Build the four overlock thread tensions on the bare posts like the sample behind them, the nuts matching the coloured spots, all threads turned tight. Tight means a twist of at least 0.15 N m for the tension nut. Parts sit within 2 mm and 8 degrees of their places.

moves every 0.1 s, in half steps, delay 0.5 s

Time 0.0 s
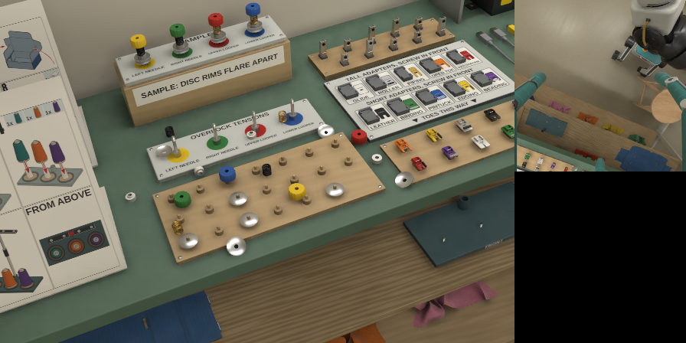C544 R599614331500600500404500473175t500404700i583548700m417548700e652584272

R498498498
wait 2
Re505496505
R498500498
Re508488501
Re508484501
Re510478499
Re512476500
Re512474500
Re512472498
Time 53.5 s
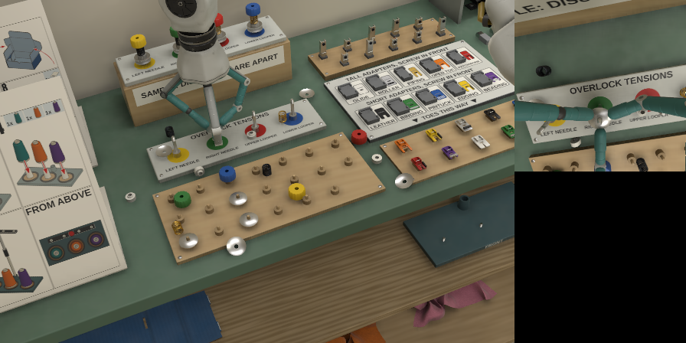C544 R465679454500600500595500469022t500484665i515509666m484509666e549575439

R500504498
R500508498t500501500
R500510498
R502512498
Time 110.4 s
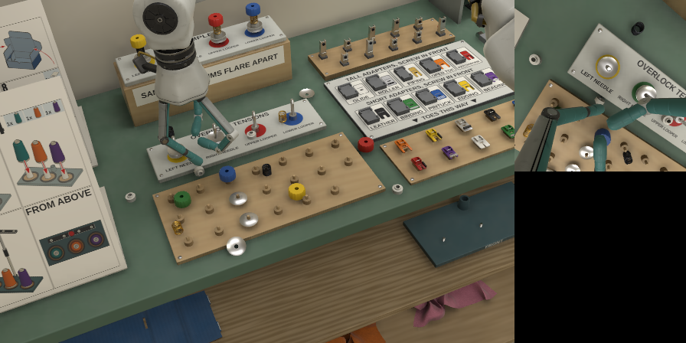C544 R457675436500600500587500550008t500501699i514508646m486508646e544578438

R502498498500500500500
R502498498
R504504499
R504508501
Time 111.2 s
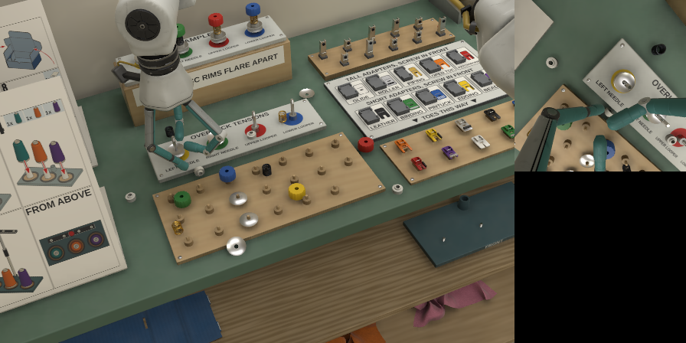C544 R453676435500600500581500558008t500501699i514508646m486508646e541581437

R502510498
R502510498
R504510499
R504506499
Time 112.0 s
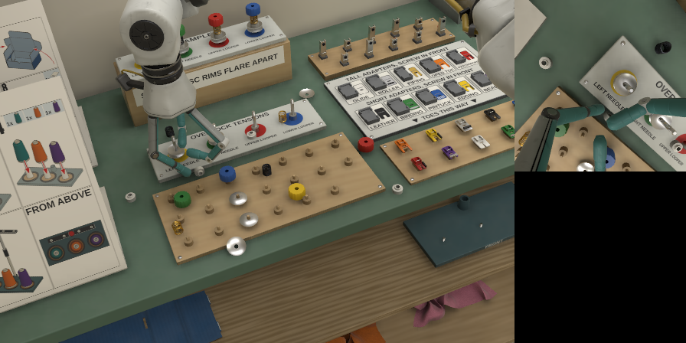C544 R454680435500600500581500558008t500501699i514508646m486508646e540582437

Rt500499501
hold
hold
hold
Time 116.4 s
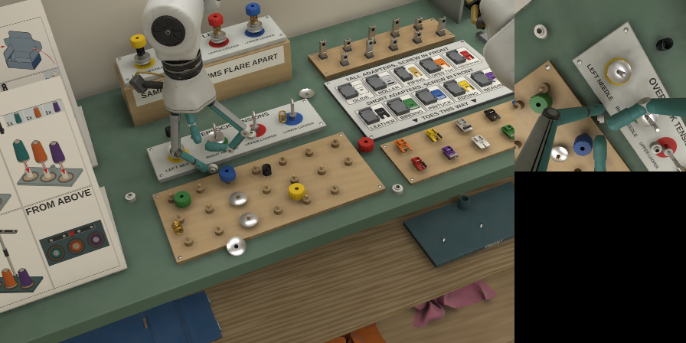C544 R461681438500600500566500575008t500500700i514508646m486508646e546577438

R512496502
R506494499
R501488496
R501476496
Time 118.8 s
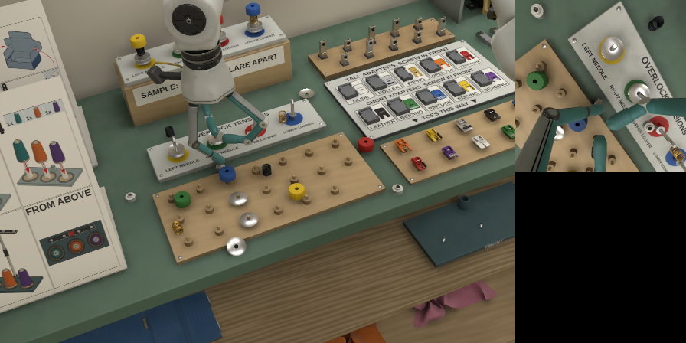C544 R468677438500600500566500575008t500500700i514508646m486508646e552571439

R509500507t500499501
R509498507
R507492507
R507484507
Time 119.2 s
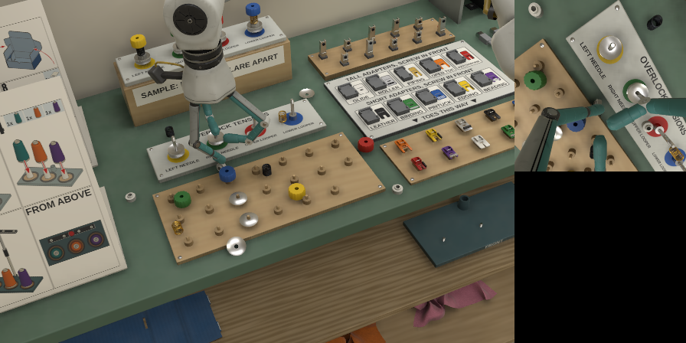C544 R469678439500600500566500575008t500501699i514508646m486508646e552571439

R505474505
R504466501
R502472498
hold
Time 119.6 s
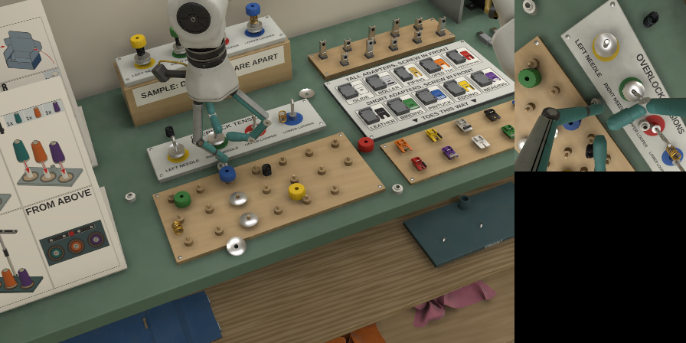C544 R470678441500600500566500575008t500500700i514508646m486508646e553570439

hold
hold
R499500492500540500500
R496506487500582500500
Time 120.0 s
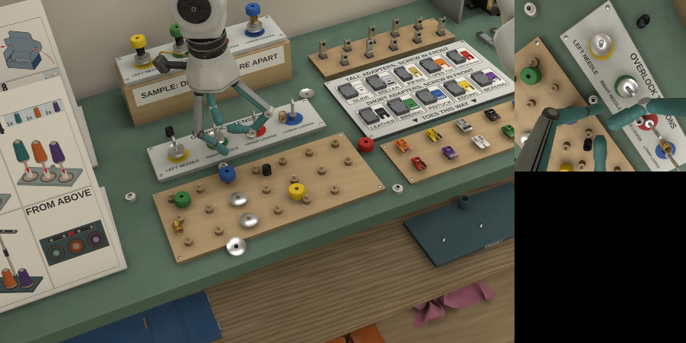C544 R471674442500600500566500575008t500500700i514508646m486508646e554568438

R494512485500612500500
R492514485500614500500e484514500
R495508489500582500500e488514500
R497502494500544500500e494514501
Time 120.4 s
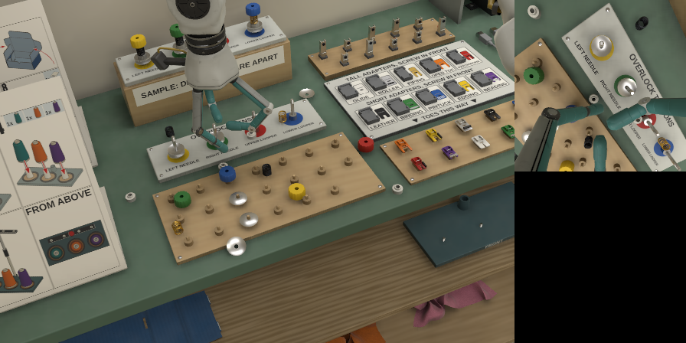C544 R470673442500600500567500574008t500500700i514508646m486508646e555568438

hold
R502498498
hold
hold
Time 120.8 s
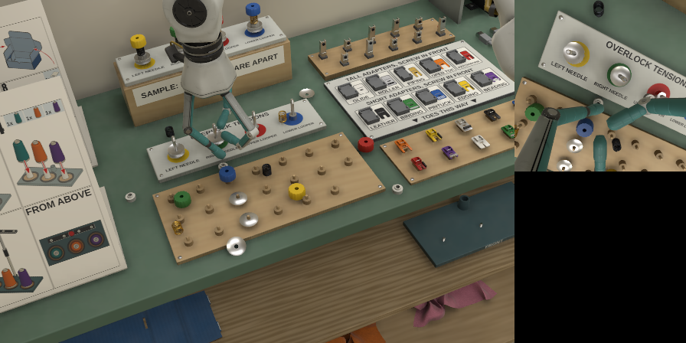C544 R469676440500600500597500523008t500500700i514508646m486508646e553568438

R502500496
R505504495
R505508495
R504510497
R502510496
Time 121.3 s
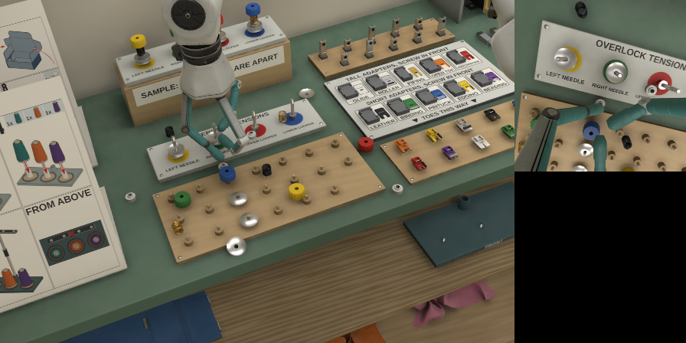C544 R469676439500600500599500511008t500500700i514508646m486508646e552570438

R502510498
R502508498
R502506498
R502506498
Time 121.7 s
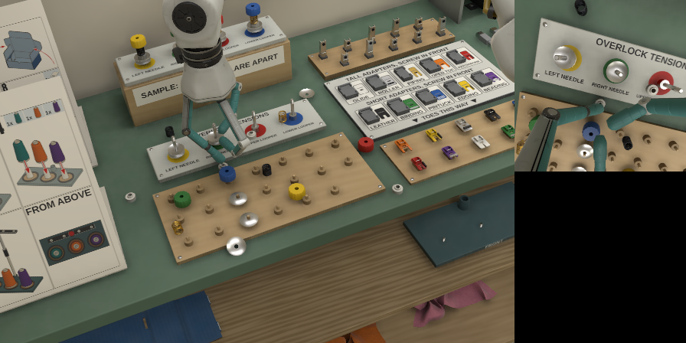C544 R469677439500600500599500511008t500500700i514508646m486508646e552570438

R502496498
Rt500499500
hold
hold
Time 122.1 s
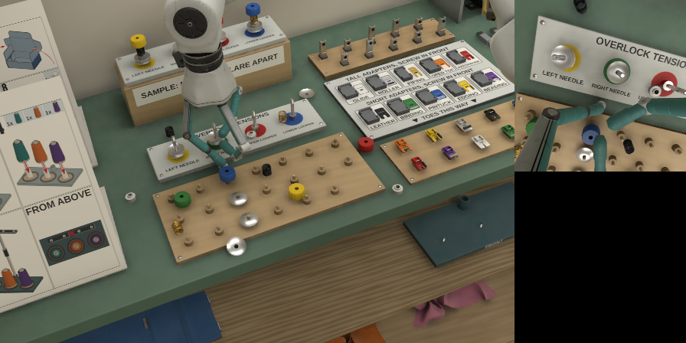C544 R469679439500600500599500511008t500500700i514508646m486508646e552570438

hold
hold
R502498498
R502500498
R502502498
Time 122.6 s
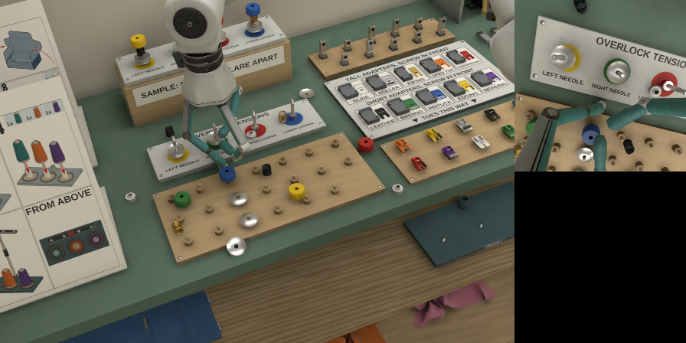C544 R469679439500600500599500511008t500500700i514508646m486508646e551570438

R502502496
R504504497
R502496498
hold
hold
Rt500499501
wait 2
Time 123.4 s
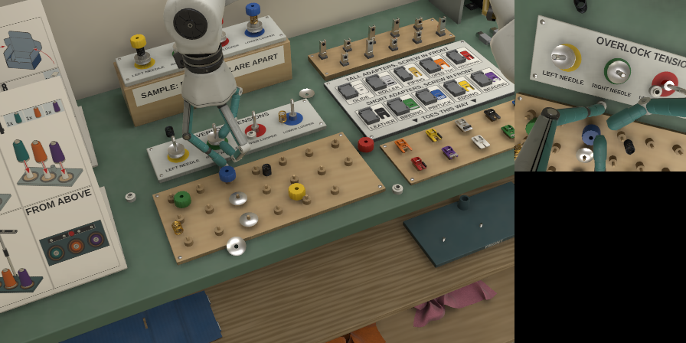C544 R469679439500600500599500511009t500501699i514508646m486508646e551570438

hold
hold
R502496500
hold
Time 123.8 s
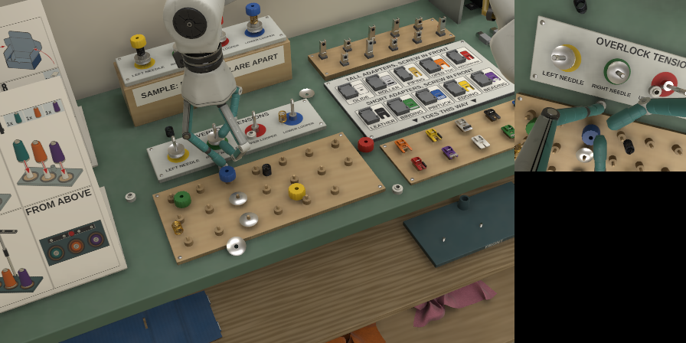C544 R469679439500600500599500511008t500500700i514508646m486508646e551570438

R502498500
R502500500
R502502498
hold
Rt500500499
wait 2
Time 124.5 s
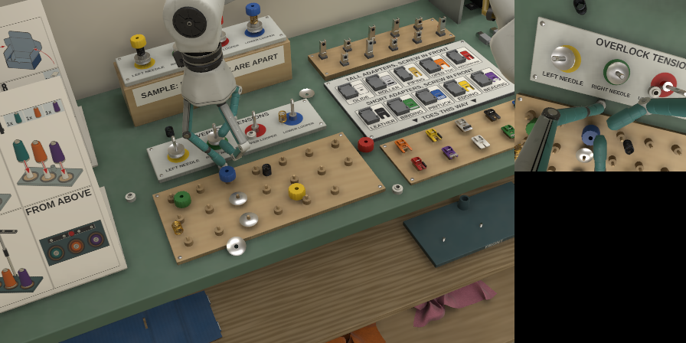C544 R469679439500600500599500511008t500500700i514508646m486508646e551570438

Rt500499501
hold
R502496498
R502494498t500498501
R504492501
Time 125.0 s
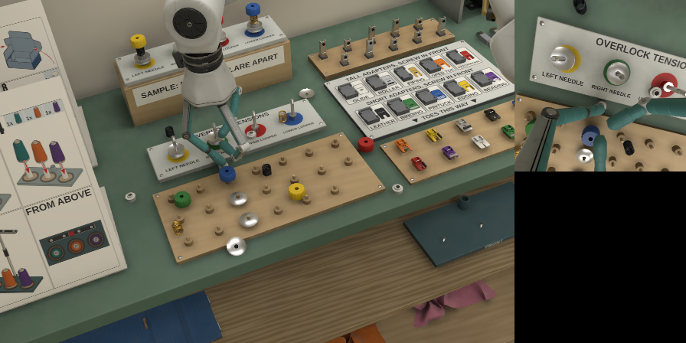C544 R469679439500600500599500511009t500501699i514508646m486508646e551571438

hold
R504496502
R504502501t500501500
R502504500
R502504498
R497502496
R487502492
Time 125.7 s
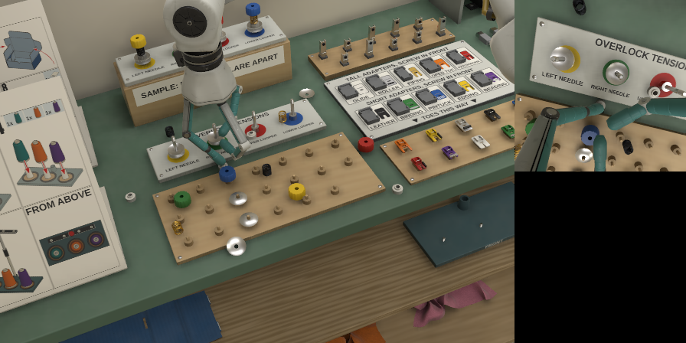C544 R469679439500600500599500511009t500499700i514508646m486508646e552570438

R471502486t500498501
R458502481t500497501
R447502475t500496501
R443502473t500495502
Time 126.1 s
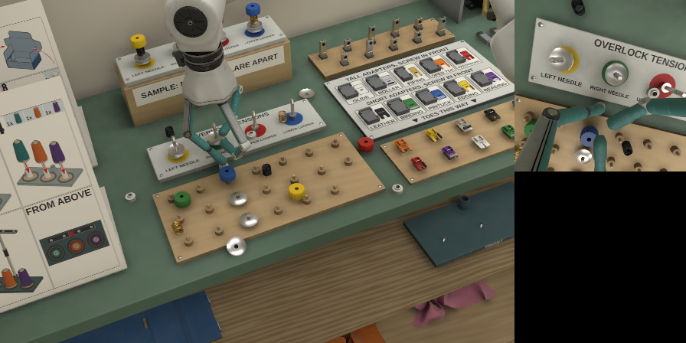C544 R469679440500600500599500511009t500501699i514508646m486508646e551570438

R441500472t500494502
R441500472
R441500472t500493503
R441502472
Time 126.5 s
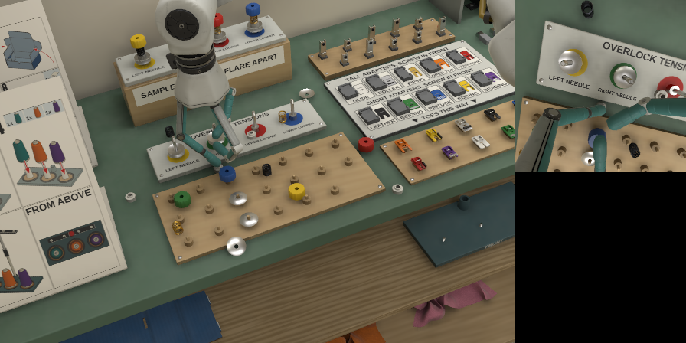C544 R465679438500600500599500511010t500503699i514508646m486508646e548573438

R441502474
R439502474
R442502479
R449502486t500494502
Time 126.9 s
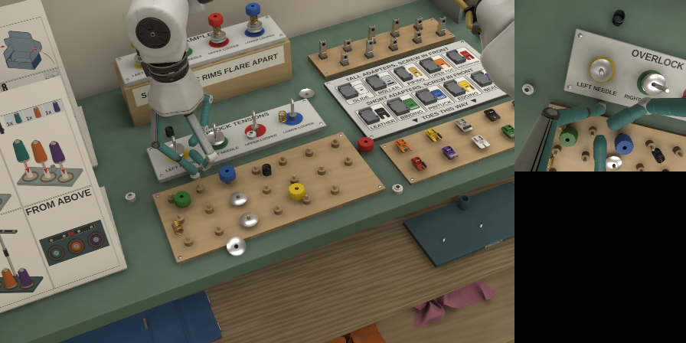C544 R455679434500600500599500511009t500501699i514508646m486508646e541581437

R463502491
hold
R492496497t500495502
R500482500
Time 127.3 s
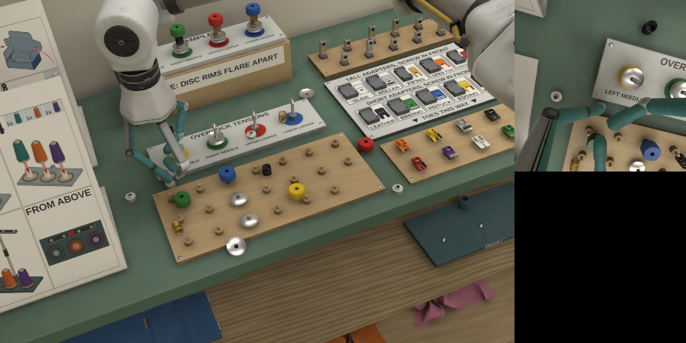C544 R445679430501600500599499511009t500501699i514508646m486508646e533589435

R502468500t500497502
R502456498t500501500
R502458498t500504498
Rt500504498
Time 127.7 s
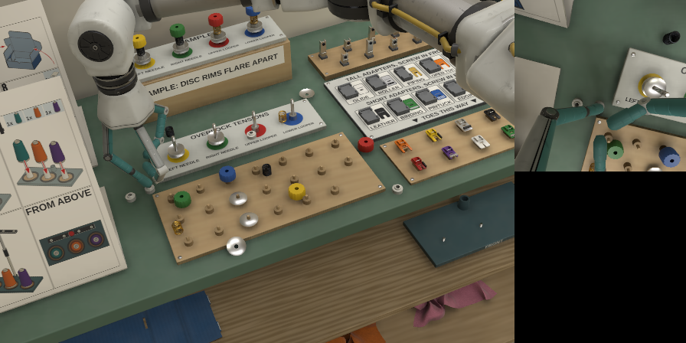C544 R437679429500600500599500511009t500499700i514508646m486508646e526595432

Rt500503499
hold
hold
R495498493491510505500
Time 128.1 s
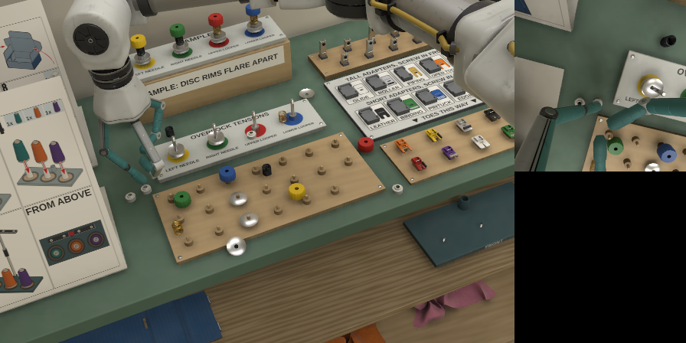C544 R437675429500600500599500511011t500495702i514508646m486508646e526594432

R485500490483520508500
R479504489477528509500
R477508489473530509500
R477516487473530509500
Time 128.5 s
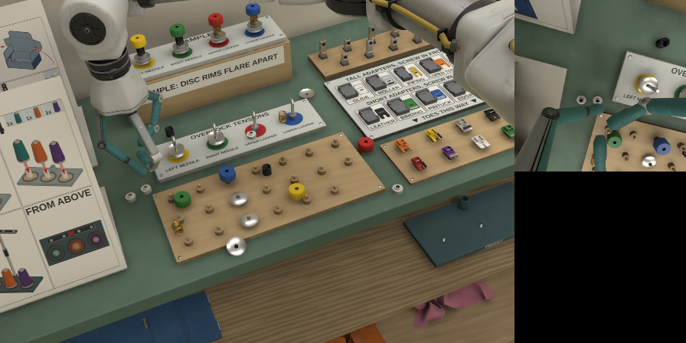C544 R437672429500600500599500511008t500500700i514508646m486508646e527593432

R477516489475528507500
R485512492483520506500
R493504495492510503500
hold
